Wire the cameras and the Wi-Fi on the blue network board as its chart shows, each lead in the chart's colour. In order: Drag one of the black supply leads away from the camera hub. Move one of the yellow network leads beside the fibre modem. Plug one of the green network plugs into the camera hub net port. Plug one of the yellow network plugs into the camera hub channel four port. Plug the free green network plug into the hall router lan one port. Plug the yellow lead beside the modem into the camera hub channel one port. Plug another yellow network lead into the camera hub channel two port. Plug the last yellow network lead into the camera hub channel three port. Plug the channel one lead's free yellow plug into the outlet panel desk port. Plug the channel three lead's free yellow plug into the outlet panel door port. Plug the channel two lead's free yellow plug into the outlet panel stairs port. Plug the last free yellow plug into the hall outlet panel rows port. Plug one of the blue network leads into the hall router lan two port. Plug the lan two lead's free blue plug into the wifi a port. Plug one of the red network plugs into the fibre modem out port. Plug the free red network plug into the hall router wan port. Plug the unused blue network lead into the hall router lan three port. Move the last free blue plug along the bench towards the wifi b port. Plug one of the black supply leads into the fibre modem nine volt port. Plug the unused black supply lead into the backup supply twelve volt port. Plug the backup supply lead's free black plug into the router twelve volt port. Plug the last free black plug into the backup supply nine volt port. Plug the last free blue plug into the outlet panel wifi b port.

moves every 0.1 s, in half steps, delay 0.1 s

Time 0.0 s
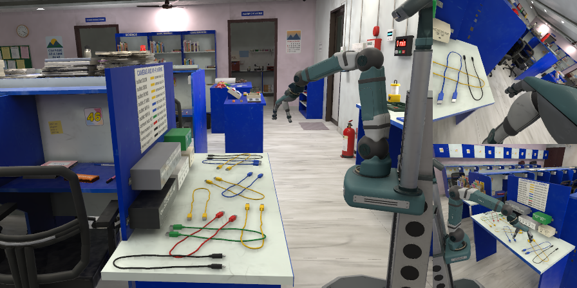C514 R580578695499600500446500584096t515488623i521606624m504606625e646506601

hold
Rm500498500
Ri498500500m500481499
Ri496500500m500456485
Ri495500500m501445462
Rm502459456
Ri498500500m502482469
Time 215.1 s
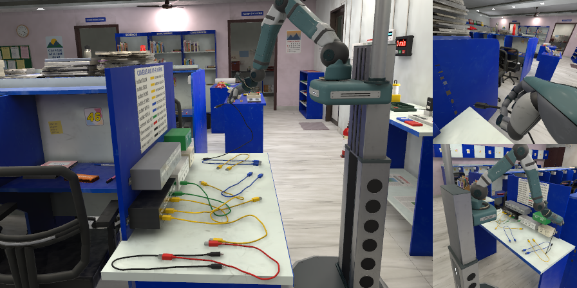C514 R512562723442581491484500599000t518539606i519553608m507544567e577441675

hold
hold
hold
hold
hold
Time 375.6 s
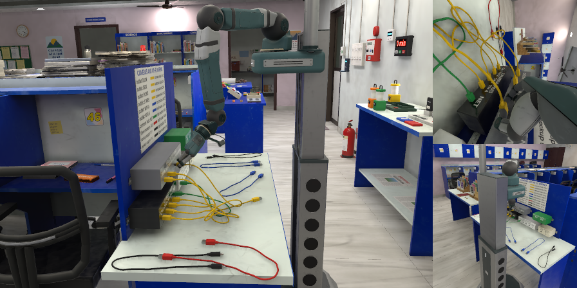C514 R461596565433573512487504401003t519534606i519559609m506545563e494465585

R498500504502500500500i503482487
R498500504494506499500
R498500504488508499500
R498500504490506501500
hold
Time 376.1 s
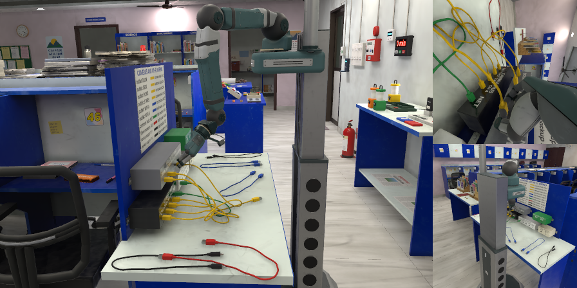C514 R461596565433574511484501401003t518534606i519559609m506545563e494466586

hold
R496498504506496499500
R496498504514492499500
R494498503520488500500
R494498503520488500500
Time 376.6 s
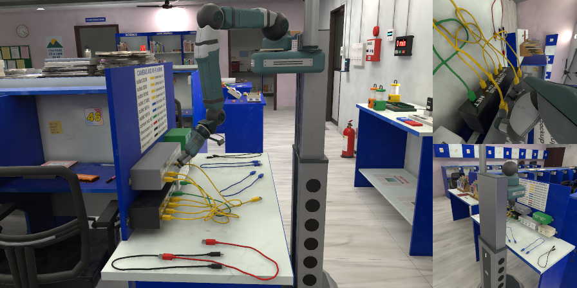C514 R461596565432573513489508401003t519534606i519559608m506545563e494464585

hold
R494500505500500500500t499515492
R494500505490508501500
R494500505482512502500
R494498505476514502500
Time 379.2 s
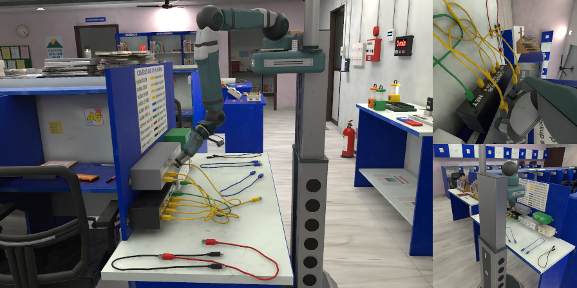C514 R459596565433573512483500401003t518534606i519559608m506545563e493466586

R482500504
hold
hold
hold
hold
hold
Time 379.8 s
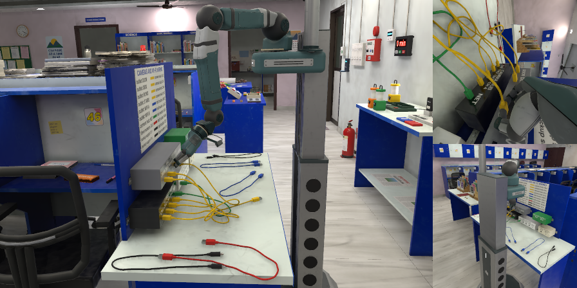C514 R458596565433573512482500402004t519534606i518560607m506545563e493466587

R490500503
R494500503498500500500
R498500504
R502500504
R502500504
hold
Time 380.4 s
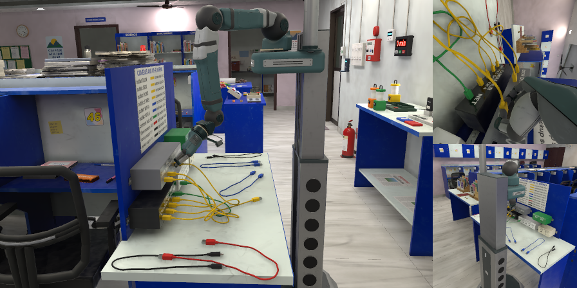C514 R458596565433573511483500402003t519534606i518560608m506545563e493466587

hold
hold
R502500504
hold
hold
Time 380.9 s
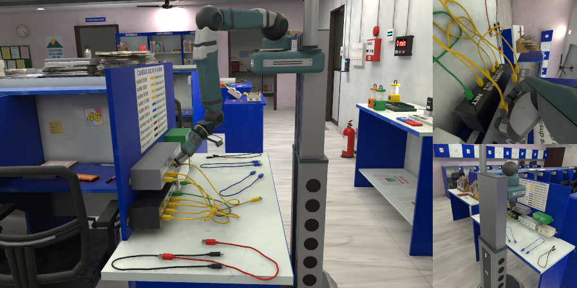C514 R458596565433573511483499402003t518534606i518559609m506545563e493466586

Rt501515492i503484490
Rt500505498i501494497
R500500504t500499500i500501500
Rt500496501i499503500
Rt500494501i499505500
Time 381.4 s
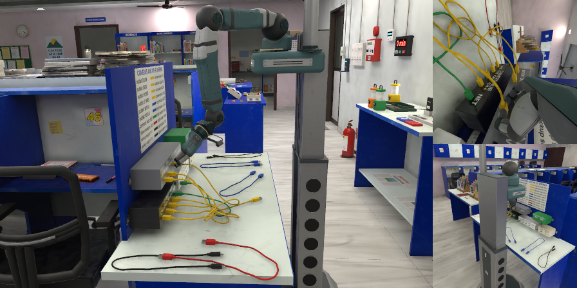C514 R459596565433574512482500402005t518533606i518561609m506545563e493466586

R500500502
Rt500499499i499503499m500500502
Rt500500499m500499506
hold
R506492499500498500500t499500500m500500506
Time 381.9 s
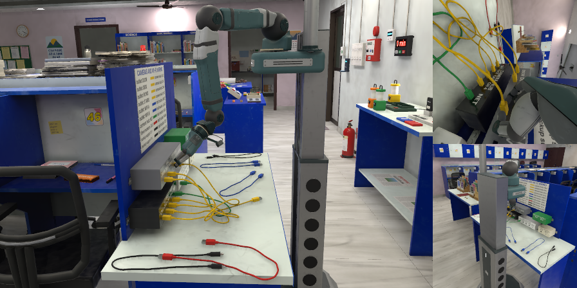C514 R459596566433574512482500402011t518529606i517565608m506544568e493466587

R512482499m500500506
R526470496500496500500
R538462497500494500500m500500503
R548462496500492500500
R550468498500492500500
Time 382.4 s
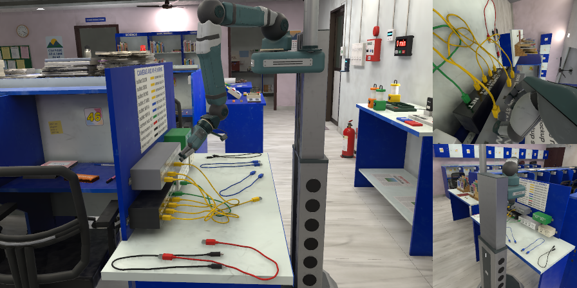C514 R466588565433574509487500401011t517529606i517566608m506544574e496459584

R540476498500492500500
R526484498
R514492499
hold
hold
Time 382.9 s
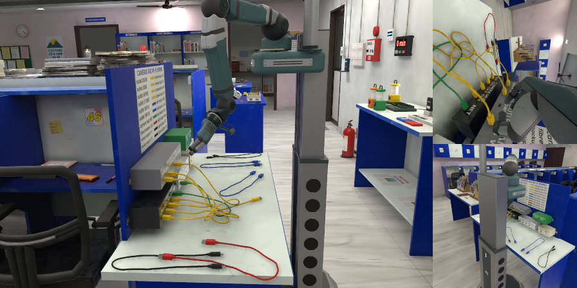C514 R472584564433574506491499400011t517529606i517566608m506544574e499456582

hold
R500504500
R500514500e500514500
R500528500e500528500
R500542502e500542500
R500552500e498552500
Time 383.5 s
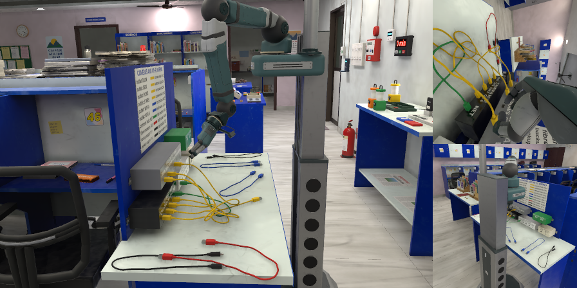C514 R472590564433574506491500400011t517529606i517566608m506544574e499461582

R500558500e498558498
R500548500e500548498
R500540500e500540500
R500538500e500540500
R500538500e500538500
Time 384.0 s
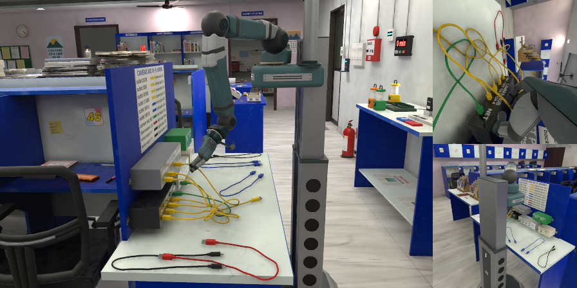C514 R472603564433574506490500400011t517529606i517566608m506544574e498474582

R500538500e500538500
R500540502m500500501e500540500
R500536500e500536500
R500534500e500534500
R500534500m499500501e500534500
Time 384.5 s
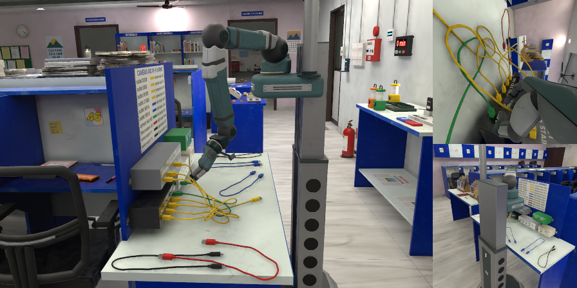C514 R472612564433574506490500400011t517529606i517566608m507544574e498483582

R500530500e502530500
R500518500e502516502
R500504500
hold
hold
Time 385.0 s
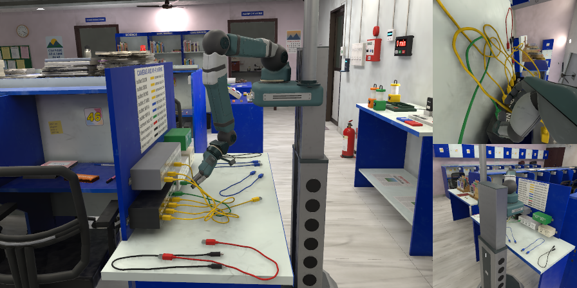C514 R472616564433574506490500400011t517529606i517566608m506543575e499487582

hold
R500484500499508488500t500497501i500502500m501500500
R500460500496518472500t500495501i500504500
R498426500492536451500t500496500
R498400502492554434500
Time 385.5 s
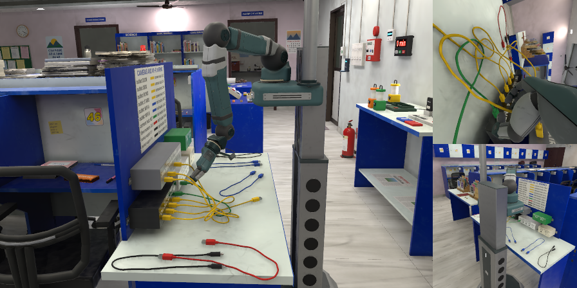C514 R473611564443582510482499402016t517525607i517568608m507543575e499481583

R500382502493568424500
R508380503497578424500
R526398504503582425500
R551428504510582431500
R583466503516578436500
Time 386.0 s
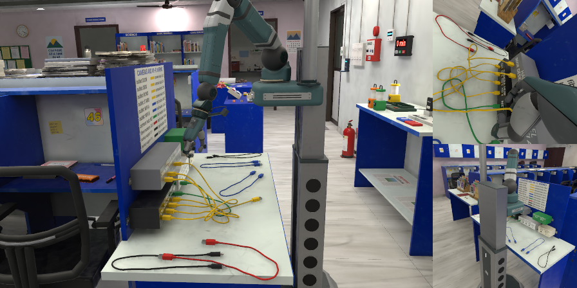C514 R481583566521596520429529436017t517524606i517570608m507543575e513443598

R609496502523576444500
R625512503532572451500
R629518503540568458500
R627522503549564467500
R621528503556562477500
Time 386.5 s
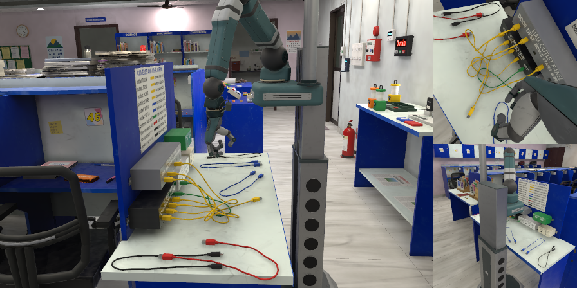C514 R510584566565575515425566493017t517524606i517570608m507543575e519443592

R601546503561562488500
R571568504566564498500
R540598502571566508500
R516616501574564515500
R508622499572560522500
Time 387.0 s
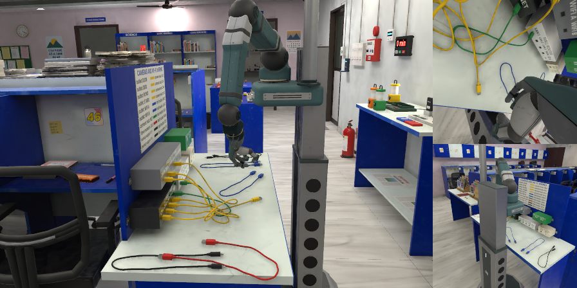C514 R530604566575564513449544574017t517524606i517570608m507543575e522472569

R504614500569550528500
R504586502554536525500
R502558502536522519500
R500528500517510511500
R500510502
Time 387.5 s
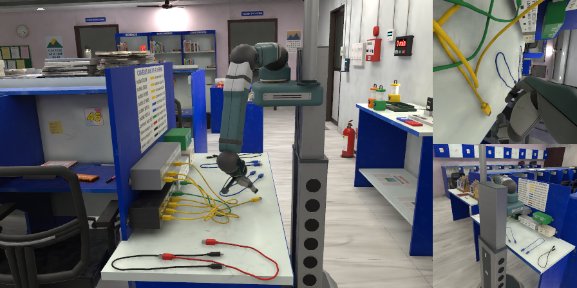C514 R531623566568570521471500596017t517524606i517570608m507543575e523503563

hold
hold
hold
R506510497498500504500t500502500i500498499m500500499
R514520495497498508500t500504499i500496498m500500498
R514530497t500502499i500498499m500500499
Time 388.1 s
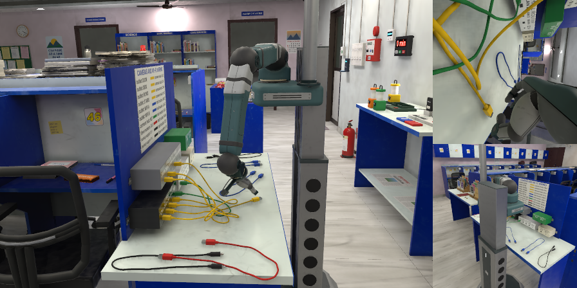C514 R531624566567571520471500596017t517525606i517569608m507543575e523503562

R508538497498500504500t500503499i500497499m500500498
R502536500t500499501i500501501m500500501
R500528500
R500516502
hold
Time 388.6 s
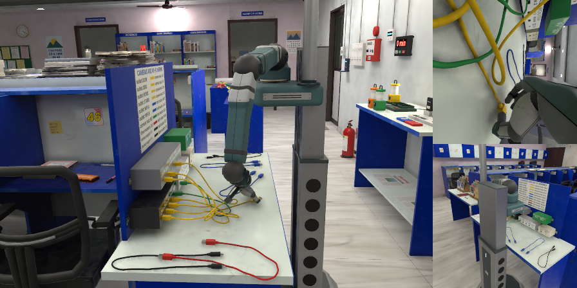C514 R533633566564574520470500595013t517527606i517567607m507543574e526510562

R500500500
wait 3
R500500500500500500500
R502500500
hold
hold
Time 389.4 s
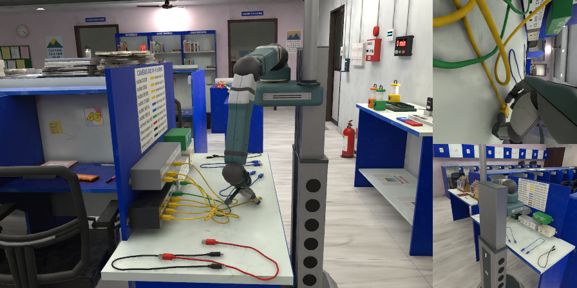C514 R533633566564574520470500595014t517526607i517568607m507543574e526511562

hold
Rt500505500i500495500
hold
Ri500495500
Ri500495500
Rt500501500i500495500
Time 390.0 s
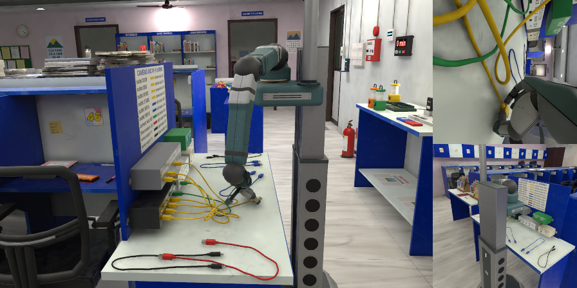C514 R533633566564574520470500595007t517531607i518563608m507543574e526511562

Rt500498500i501495500
Rt500499499i500499499
Rt500502498i500498498m500500498
Ri500499499m500500497
Rt500502500m500500497
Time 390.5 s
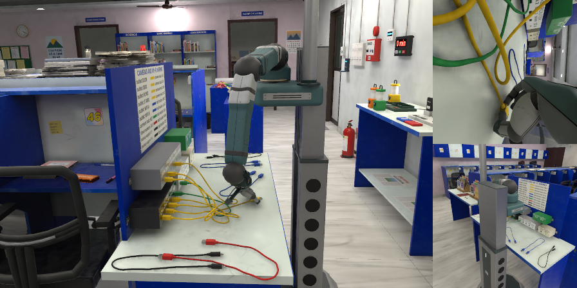C514 R533633566564574520470500595005t517531606i518559607m507543573e526511562

Rm500500497
Ri500498499m500500497
R500500500502498496500t500501500
R500500500505494488500
R498502500506492481500
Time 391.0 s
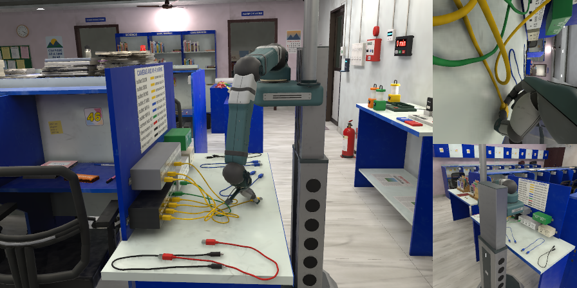C514 R533633566565573521469500595004t517532606i518559608m507544569e526513562

R498502500506492479500
R498502500505494484500
hold
R500500502
hold
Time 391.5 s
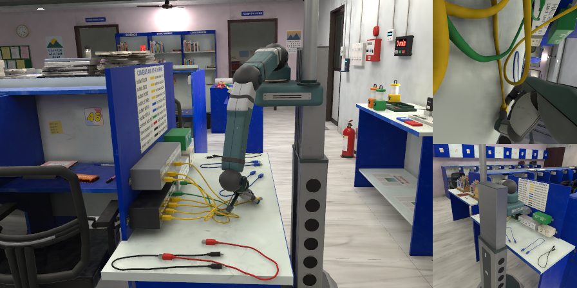C514 R533633566573563528464500593004t517532606i518559608m507543569e525518563

hold
Rt501503498i501496498
R500498500t501506497i501493497m500501498
R500490500t501507497i501492497m500500497
R500478500
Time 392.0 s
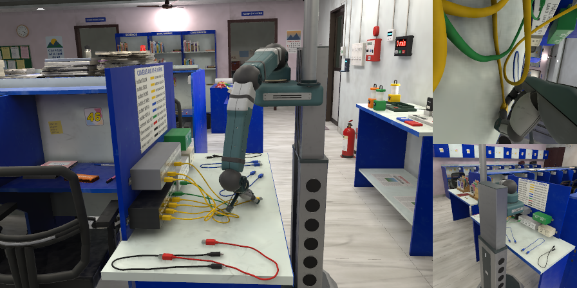C514 R533633566573563528464500593004t518533606i518559608m507544568e525518563

R500462500i502491496m500500497
R500452500
R500456500m500501498
R500468502t501509496i502490495m500501498
R500484502t501508496i501491495
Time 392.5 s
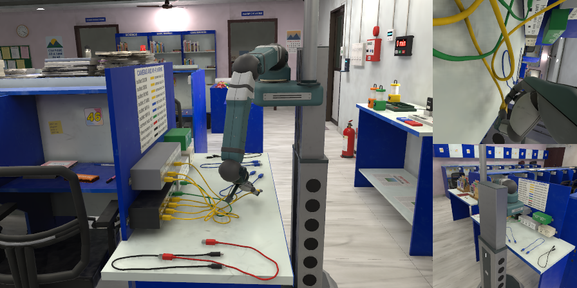C514 R533623566572563527464501593004t518533606i519558608m507544564e525507562

R500494500t501507496i501492495
Ri500492495
hold
hold
R500490500e500492500
